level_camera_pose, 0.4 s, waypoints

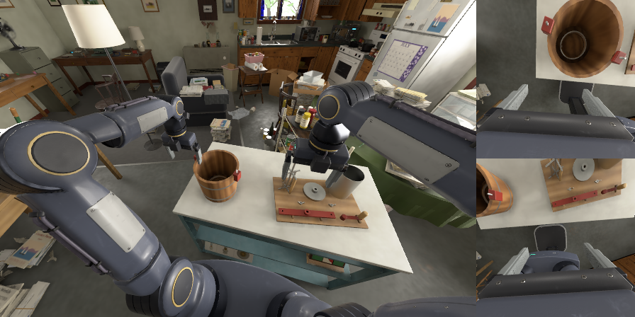R 192 358 274, 0 100 0, 97 0 -23, 110. L -212 457 452, 0 100 0, 97 0 -23, 110. Base. Camera 792, 0 71 70, 100 0 0
R548590318500600500597500477110 L447614363500600500597500477110 B500500500

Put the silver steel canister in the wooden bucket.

R548589318 B548542501
